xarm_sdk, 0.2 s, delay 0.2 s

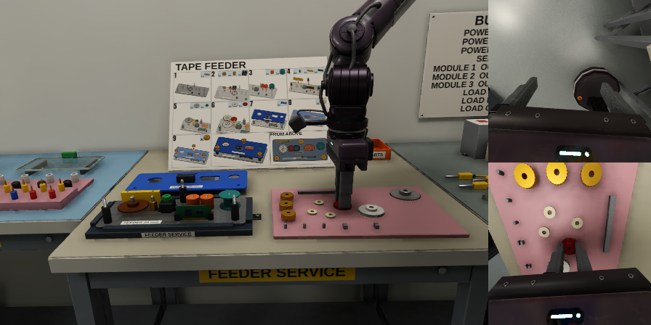R 263 -308 25, 0 0 -100, 64 -77 0, 19. L 486 355 158, 0 0 -100, 0 -100 0, 110. Base. Camera -14 278 307, 63 -71 -31, -76 -65 -4
right.set_servo_cartesian([263.1, -308.0, 25.3, -180.0, -0.1, 39.8])
right.set_gripper_position(144)
left.set_servo_cartesian([486.0, 354.9, 157.9, 179.9, 0.1, 0.0])
left.set_gripper_position(850)
base.move(0.0, 0.0, 0.0)

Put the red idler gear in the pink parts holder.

right.set_servo_cartesian([263.2, -308.7, 25.6, -180.0, -0.2, 39.8])
right.set_gripper_position(265)
left.set_servo_cartesian([486.1, 354.8, 158.0, 179.9, 0.1, 0.0])
